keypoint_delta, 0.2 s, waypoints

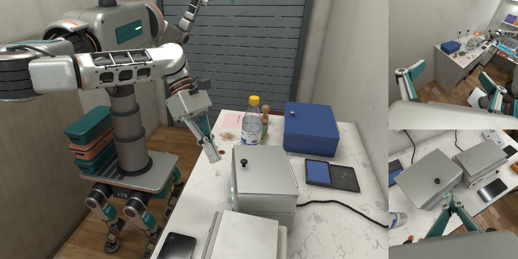R 36 413 556, 40 78 -48, -63 -15 -76, 0. L 134 163 1542, 32 39 -87, -94 -1 -35, 144. Camera 1481, -2 51 86, 100 3 0

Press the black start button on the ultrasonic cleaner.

R481534466509501512511495501 L500500500501500499501500500
